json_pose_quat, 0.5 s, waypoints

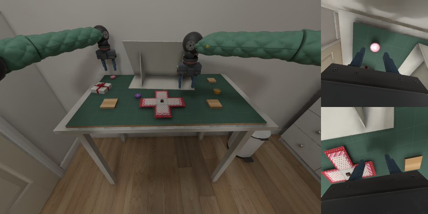R 730 -150 83, 0 0 -100, 1 -100 0, 59. L 968 334 84, 0 0 -100, 0 -100 0, 53. Base. Head -1 39. Camera 149 -1 413, 77 -1 -64, -1 -100 0
{"right": {"position": [0.730, -0.150, 0.083], "rotation": [0.000, 1.000, 0.003, 0.001], "gripper": 0.059}, "left": {"position": [0.968, 0.334, 0.084], "rotation": [0.002, 1.000, 0.001, 0.001], "gripper": 0.053}, "base": [0.000, 0.000, 0.000], "head": [-0.015, 0.679]}

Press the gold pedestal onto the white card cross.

{"right": {"position": [0.768, -0.353, 0.080], "rotation": [0.001, 1.000, 0.003, 0.001]}, "left": {"position": [0.969, 0.333, 0.084]}, "base": [0.000, 0.000, -0.001]}
